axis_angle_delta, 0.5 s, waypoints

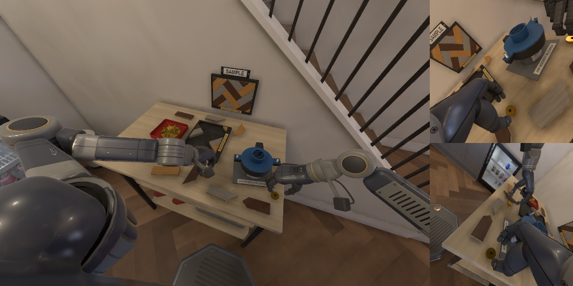R 401 -112 60, 0 0 -100, 0 100 0, 38, tips 15 20 124, 23 73 126, 6 73 125, -10 41 66, -21 39 60. L 395 169 59, -1 0 -100, -97 26 1, 38, tips 15 -20 125, 24 -73 125, 7 -73 126, -10 -40 66, -22 -40 59. Base. Head 20 47. Camera 109 28 555, 64 23 -73, 34 -94 0

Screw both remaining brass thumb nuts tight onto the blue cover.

right position: 0.0 0.0 -1.4; rotation: -0.99 -0.03 0.13 0.2; gripper: 3.8; thumb: 0.0 0.1 0.0; index: 0.0 0.0 0.0; middle: 0.0 0.1 0.1; ring: 0.0 0.0 0.0; little: 0.0 0.0 0.0
left position: 0.0 0.0 -1.2; rotation: 0.66 -0.37 0.65 0.3; gripper: 3.8; thumb: -0.1 0.0 0.0; index: 0.0 0.1 0.0; middle: 0.0 0.1 0.0; ring: 0.0 -0.1 0.0; little: 0.0 0.0 -0.1
head: -0.1 0.0
